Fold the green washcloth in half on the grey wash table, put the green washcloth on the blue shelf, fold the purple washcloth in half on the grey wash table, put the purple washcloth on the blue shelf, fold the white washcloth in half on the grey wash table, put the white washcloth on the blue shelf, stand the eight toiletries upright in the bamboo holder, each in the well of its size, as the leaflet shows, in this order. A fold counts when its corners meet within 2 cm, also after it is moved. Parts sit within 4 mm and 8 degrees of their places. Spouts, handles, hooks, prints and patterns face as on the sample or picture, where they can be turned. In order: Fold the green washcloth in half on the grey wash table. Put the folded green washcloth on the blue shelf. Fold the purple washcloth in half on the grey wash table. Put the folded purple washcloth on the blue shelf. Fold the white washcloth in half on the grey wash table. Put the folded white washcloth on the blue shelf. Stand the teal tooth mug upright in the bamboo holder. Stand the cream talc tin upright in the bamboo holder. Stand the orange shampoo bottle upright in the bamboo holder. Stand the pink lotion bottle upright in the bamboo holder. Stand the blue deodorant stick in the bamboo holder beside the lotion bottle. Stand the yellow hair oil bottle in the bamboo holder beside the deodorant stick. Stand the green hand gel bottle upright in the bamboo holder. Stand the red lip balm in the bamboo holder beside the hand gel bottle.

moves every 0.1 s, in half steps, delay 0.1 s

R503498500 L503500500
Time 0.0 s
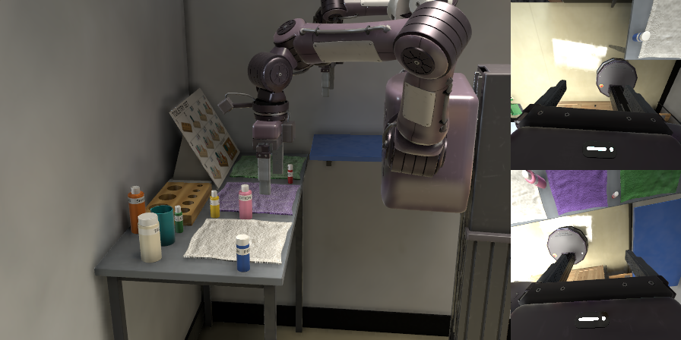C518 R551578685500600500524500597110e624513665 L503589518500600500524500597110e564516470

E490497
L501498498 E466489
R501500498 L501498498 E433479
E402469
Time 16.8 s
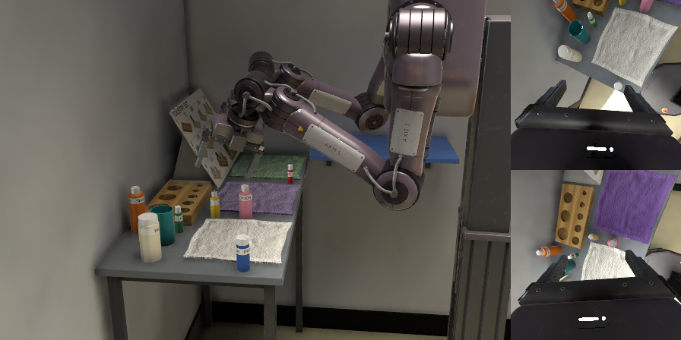C518 R484599640470592526595526518110e577587655 L476599569466590525594531517110e569594530

B524462477
B528456473
B531451470
B532447468
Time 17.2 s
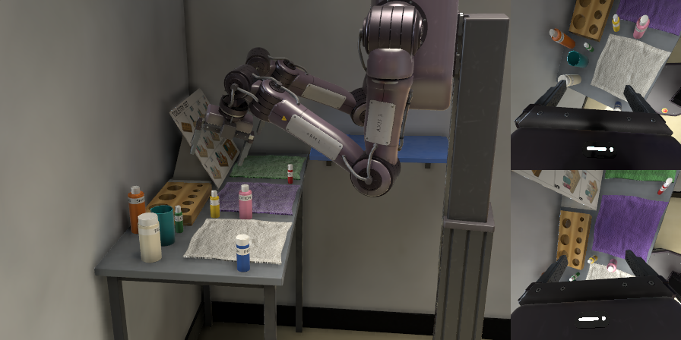C518 R483599672472592528596526510110e577587682 L469599602468591528595531509110e558594558

B534444466
B535443466
B534443466
B533445467
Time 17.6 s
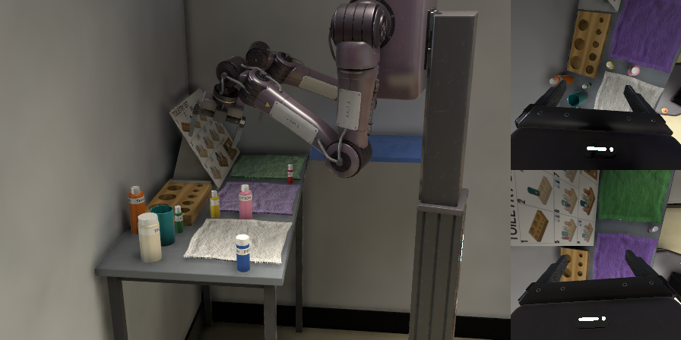C518 R486599706475592530597526501110e580587705 L466599638470591530595531501110e551594583

B532448468
B529453471
B526459475
L501498493 B522465479
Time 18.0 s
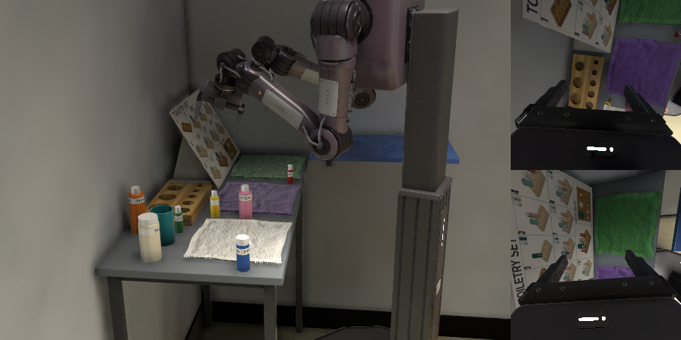C518 R492599744478592532596526492110e586587732 L466599678473591533595531492110e545594614

B518472483
B512480488
B507489493
hold
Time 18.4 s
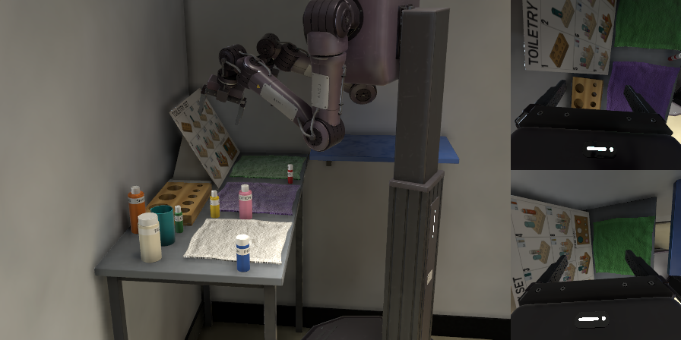C518 R497599764480592533596526487110e590587747 L467599700475591534594531486110e543594631

hold
hold
hold
hold
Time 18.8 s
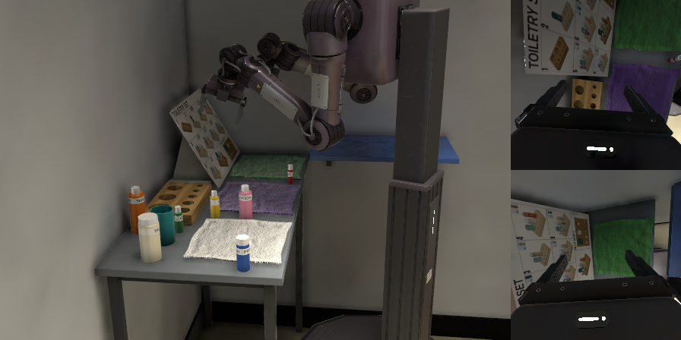C518 R498599764480592534596526487110e590586748 L467599700475591535594531486110e543594633

hold
hold
hold
hold
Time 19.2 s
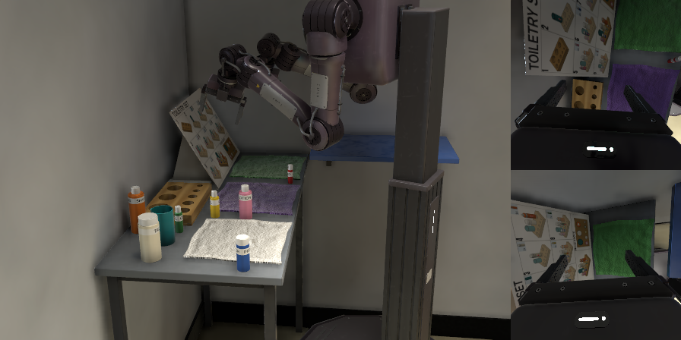C518 R497599765480592534596526486110e590587748 L467599701475591534594531486110e542594633

hold
E504501
E522507
E551517
